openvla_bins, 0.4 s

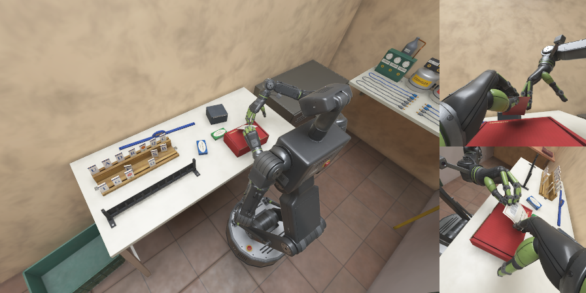R 239 -168 1379, 14 71 69, -82 47 -33, 96, tips 15 -13 123, 21 104 125, 4 106 125, -12 107 122, -28 104 102. L 192 -103 1292, -5 -59 81, 38 74 56, 0, tips 16 -41 124, 21 -51 126, 4 -57 125, -12 -63 121, -27 -58 109. Base. Camera 1087, 8 -62 -78

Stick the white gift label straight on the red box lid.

112 150 122 126 130 128 255 128 128 128 128 128 128 128 128 128 128 128 128 128 128 128 131 153 146 131 138 111 0 129 127 127 128 129 127 128 128 128 128 128 128 128 128 128 128 128 128
